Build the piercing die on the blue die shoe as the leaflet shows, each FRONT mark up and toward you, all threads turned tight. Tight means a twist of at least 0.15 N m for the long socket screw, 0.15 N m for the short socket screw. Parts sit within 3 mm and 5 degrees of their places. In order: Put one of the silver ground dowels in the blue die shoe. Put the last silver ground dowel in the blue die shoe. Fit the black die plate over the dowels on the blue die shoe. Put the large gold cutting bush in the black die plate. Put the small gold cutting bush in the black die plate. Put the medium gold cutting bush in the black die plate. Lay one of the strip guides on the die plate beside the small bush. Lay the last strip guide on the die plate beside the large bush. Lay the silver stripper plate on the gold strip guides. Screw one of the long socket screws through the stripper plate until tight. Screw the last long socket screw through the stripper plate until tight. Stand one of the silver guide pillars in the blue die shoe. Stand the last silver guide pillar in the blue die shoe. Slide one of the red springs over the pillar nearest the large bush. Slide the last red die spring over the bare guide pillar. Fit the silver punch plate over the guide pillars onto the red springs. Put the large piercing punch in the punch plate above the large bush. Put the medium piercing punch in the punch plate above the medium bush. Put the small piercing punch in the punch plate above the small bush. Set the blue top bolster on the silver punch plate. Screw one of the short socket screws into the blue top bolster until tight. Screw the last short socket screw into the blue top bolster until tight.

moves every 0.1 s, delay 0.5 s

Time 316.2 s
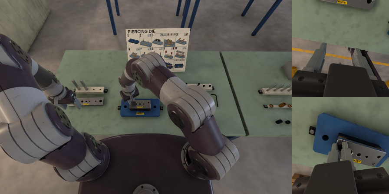C561 R480700350501600499593500537010e504585319 L406671330500600499600500501063e428554299 E499561

R501499499500557499500
R501499499500557499500
R501499499501553500500
R501499499501533500500
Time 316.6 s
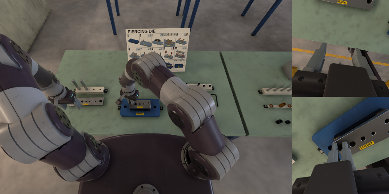C561 R480700350500600499588499452010e504585319 L406671330500600500600500501063e428554299 E499561

R501499499500512500500
hold
hold
R501499499500500500510
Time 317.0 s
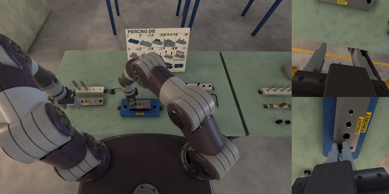C561 R480700350501600499520498402012e504586319 L406671330500600499600500501063e428554299 E499561

R501499499500500500505
hold
hold
hold
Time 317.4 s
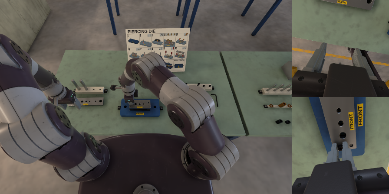C561 R480700350501600499501499400012e504585319 L406671330500600499600500501063e427554299 E499561

hold
R504490500500498501500
R509481502500495501500
R523480506501482500500
R539485511501469500512
R549490515500464500500
